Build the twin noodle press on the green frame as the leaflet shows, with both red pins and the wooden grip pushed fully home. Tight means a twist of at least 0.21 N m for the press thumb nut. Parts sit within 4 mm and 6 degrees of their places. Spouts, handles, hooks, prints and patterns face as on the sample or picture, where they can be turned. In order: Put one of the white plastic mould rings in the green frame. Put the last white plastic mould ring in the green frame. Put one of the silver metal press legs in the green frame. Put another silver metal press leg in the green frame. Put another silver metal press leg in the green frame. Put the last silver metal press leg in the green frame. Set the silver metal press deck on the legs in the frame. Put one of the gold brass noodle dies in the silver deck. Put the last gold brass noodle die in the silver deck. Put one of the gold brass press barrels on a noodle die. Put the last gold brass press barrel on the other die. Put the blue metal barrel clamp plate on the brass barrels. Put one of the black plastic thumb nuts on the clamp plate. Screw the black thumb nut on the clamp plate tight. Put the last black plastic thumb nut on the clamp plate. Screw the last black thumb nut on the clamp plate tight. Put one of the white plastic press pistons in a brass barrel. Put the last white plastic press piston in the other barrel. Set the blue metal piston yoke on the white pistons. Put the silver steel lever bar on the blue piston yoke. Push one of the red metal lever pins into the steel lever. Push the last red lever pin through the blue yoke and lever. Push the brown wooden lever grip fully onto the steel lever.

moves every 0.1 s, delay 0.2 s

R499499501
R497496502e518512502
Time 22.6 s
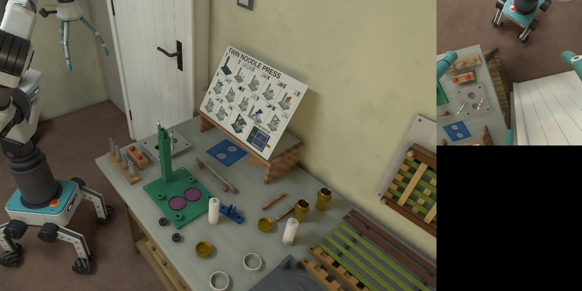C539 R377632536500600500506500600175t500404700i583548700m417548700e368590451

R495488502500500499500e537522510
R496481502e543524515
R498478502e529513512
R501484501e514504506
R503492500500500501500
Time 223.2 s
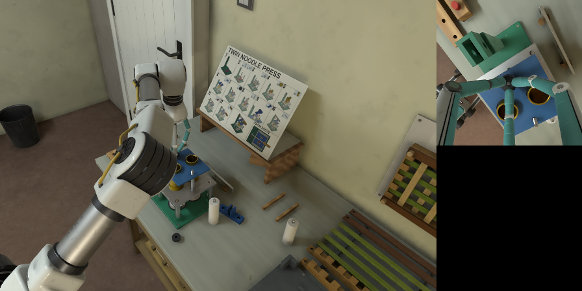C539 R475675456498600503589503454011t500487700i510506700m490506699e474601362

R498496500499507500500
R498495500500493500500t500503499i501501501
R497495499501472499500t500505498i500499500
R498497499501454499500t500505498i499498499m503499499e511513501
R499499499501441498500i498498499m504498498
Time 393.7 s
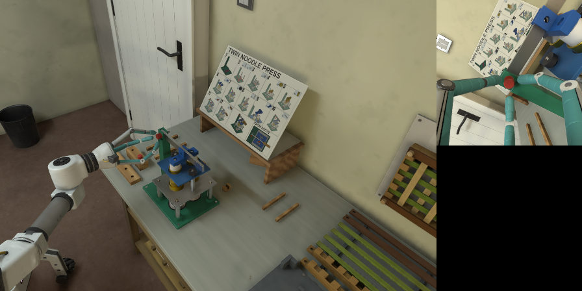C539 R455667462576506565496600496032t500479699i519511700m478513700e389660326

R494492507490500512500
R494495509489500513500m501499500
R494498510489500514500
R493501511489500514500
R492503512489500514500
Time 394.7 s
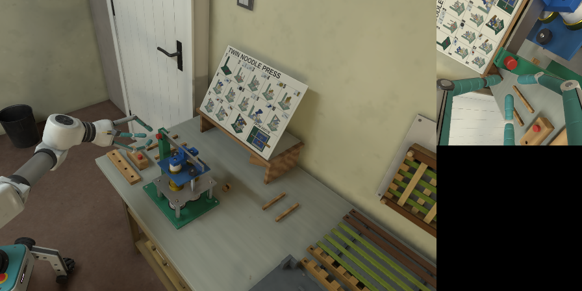C539 R449670468564552556461585466030t500478699i519511699m481511700e387623338

R491513517488500514500e498470535
R491513517488500515500e498472539
R491513518488500515500
R491514518488500515500
R491515519488500515500
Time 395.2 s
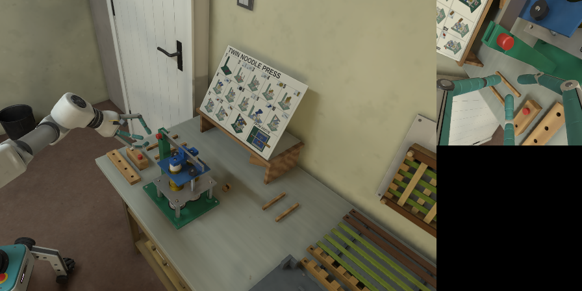C539 R445677473553571546447570453030t500478699i519511699m481511700e386613350

R491515519487500515500
R491516519487500516500
R491516520487500516500
R490517520487500516500
R490518521487500516500e508514556
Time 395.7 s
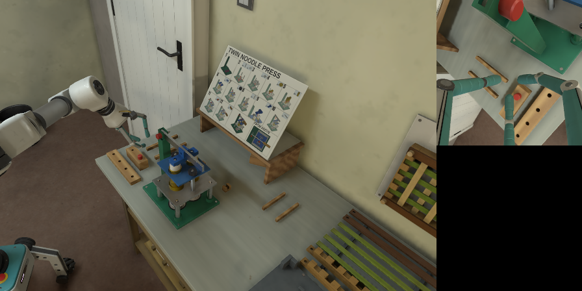C539 R441684480536588531434548442030t500478699i519511699m481511700e387608368

R490518521486500516500e505517558
R491520521486500517500e505523562
R491526521486500517500e504532563
R491531520487500516500e502537562
R492532516490500512500e500533550
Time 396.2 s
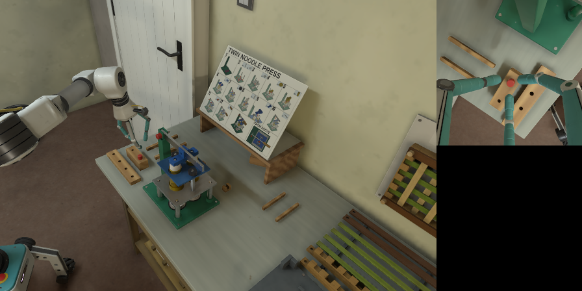C539 R436693487514598512426518435030t500478699i519511699m481511700e389614391

R494528510494500507500
R497519504497500503500
R498509501
hold
hold
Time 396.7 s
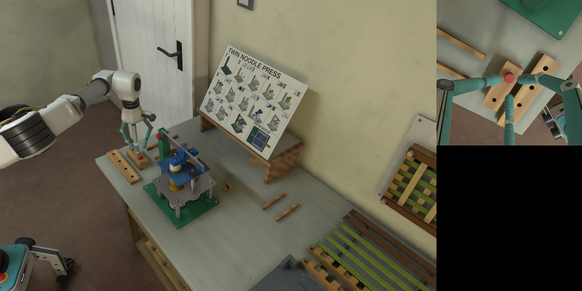C539 R433705491500600500425500434030t500478699i519511699m481511700e389625409

R499508501
R500517501
R500524501
R499524500
R499516500500501500500
hold
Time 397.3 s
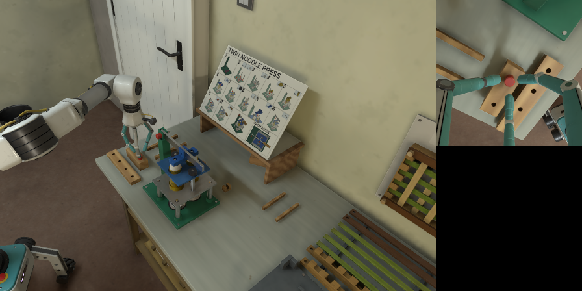C539 R433711491500600500425500434030t500478699i519511699m481511700e390629409

hold
hold
hold
Rt500505500i496498500m504497500
hold
Rt500505500i496498500m505498500
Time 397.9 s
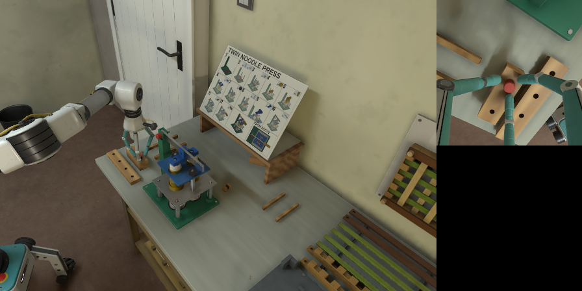C539 R433714491500600500424500435030t500479699i518511699m481511700e391630409

Rt500505500i496498500m505498500
Rt500505500i497498500m505498500
Rt500505500i496497500m504497500
Rt500504499i495497499m505496498
Rt500511495i486491494m515491493
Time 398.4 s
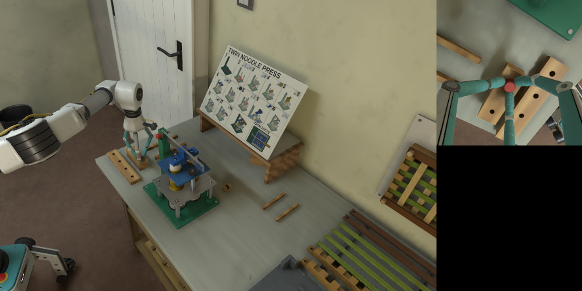C539 R433714491500600500424500435016t500486700i513508700m488508700e391630409

Rt500519492i477486489m524486488
Rt500520492i475485488m526485488
Ri475485488m525485488
hold
hold
R499489500e497496504
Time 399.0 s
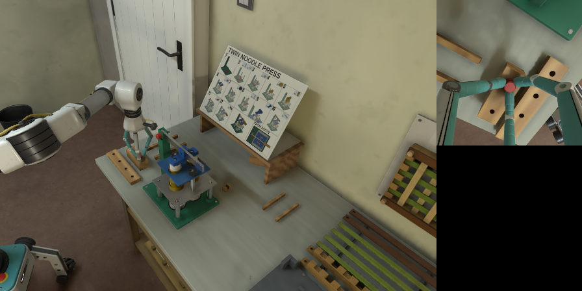C539 R433714491500600500424500435013t500488699i512507699m489507699e391630409

R498477500
R498462499502500498500
R498455496504500495500e496476483
R499456488508500490500e497466463
R499461480511500486500
R499467471513500483500
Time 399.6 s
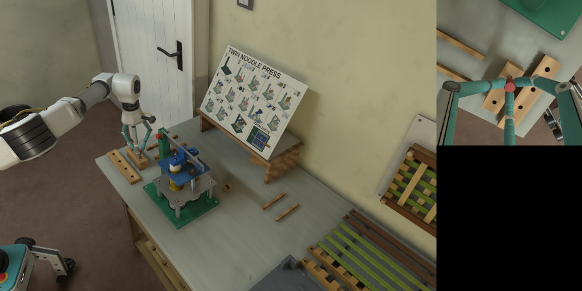C539 R433705491502600502424503435013t500488699i512508699m489507699e389624407

R500473465514500483500
R501477462514500483500e492478426
R501478461514500484500e488482428
R501480461513500484500e485487430
R502481462513499484500e485494433
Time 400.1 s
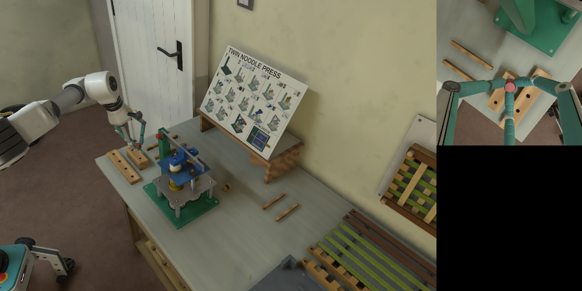C539 R436690479527594522429535439013t500488699i512508699m489507699e387608373

R503483463513499484500
R505484464513500485500
R508485465512500485500
R510485468512500485500
R512484470512500485500
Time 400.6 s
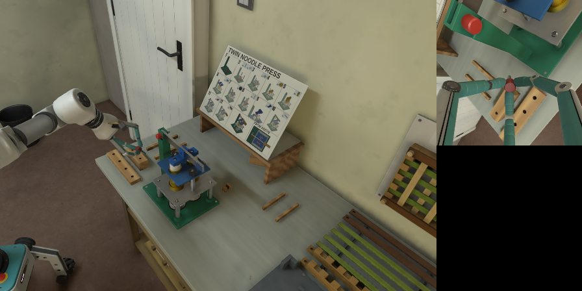C539 R440682465545581538439559447013t500488699i512508699m489507699e383607350

R514485471512500485500
R516485472512500485500i475484487m525486488
R518485473512500485500
R520486475512500485500
R521486477512500485500
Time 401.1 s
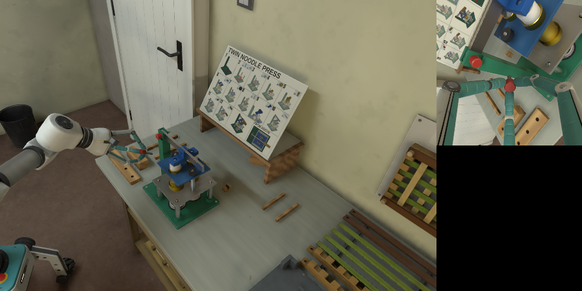C539 R448674452561560552455580462013t500488699i512507699m489507699e379622325

R522487478512500485500
R523488479511500485500
R522489480511500485500
R521492481511500486500
R519495483511500486500
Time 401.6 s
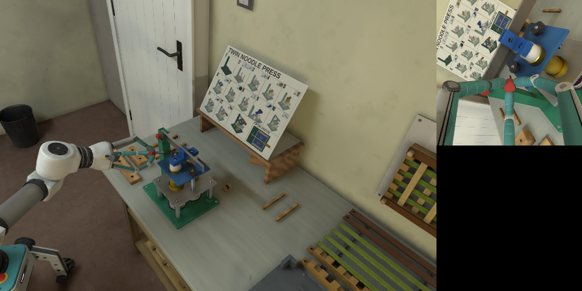C539 R458668443571536561472593477013t500488699i511507699m489507699e377640312

R517499485511500486500
R514504487511499486500
R512508489510499487500
R508511492508500489500
R504511496506500491500
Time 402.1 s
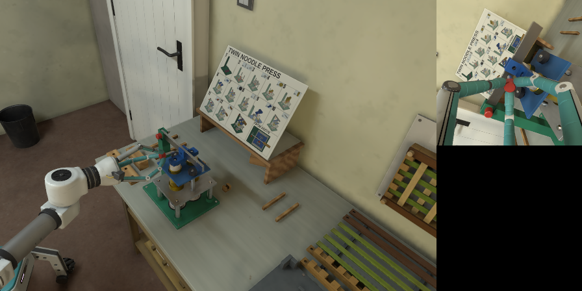C539 R467665437576512564491599493013t500488699i511507699m489507699e375660307

R500507499
R499503500502500497500
hold
hold
hold
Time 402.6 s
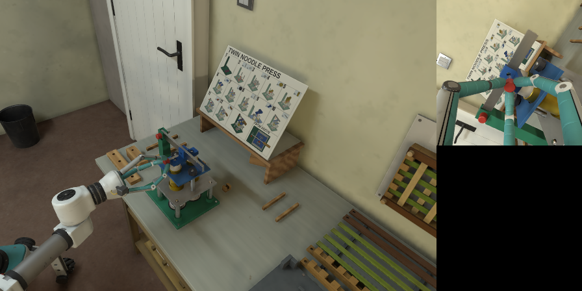C539 R469668435576500565500600500013t500488699i511507699m489507699e374670307

hold
hold
R499498502
R499497502
hold
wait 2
